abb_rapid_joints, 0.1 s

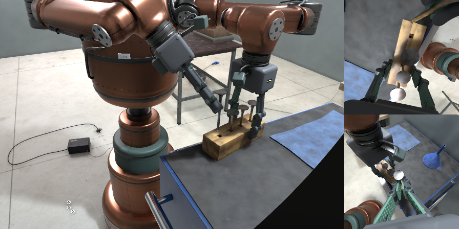R joints 104 -4 -70 43 -64 60 125, 463 436 1124, -11 62 -78, 91 39 17, 5. L joints -15 89 25 129 95 -96 0, 371 508 1019, 0 0 -100, -56 -83 0, 59. Torso joints 419. Camera 984 511 1414, -80 -27 -53, -33 95 1
T_ROB_R: MoveAbsJ [103.7,-4.1,-70.3,43.2,-64.4,60.3,125.3], vmax, fine, tool0;
T_ROB_R: g_MoveTo 4.5;
T_ROB_L: MoveAbsJ [-15.1,89.1,24.7,129.1,94.9,-95.9,0.5], vmax, fine, tool0;
T_ROB_L: g_MoveTo 59.3;
Set_torso [419.3];

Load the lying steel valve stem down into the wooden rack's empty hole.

T_ROB_R: MoveAbsJ [103.2,-4.7,-70.7,42.7,-62.8,60.8,133.8], vmax, fine, tool0;
T_ROB_R: g_MoveTo 0.0;
T_ROB_L: MoveAbsJ [-15.1,89.1,24.8,129.1,95.0,-95.9,0.5], vmax, fine, tool0;
T_ROB_L: g_MoveTo 49.8;
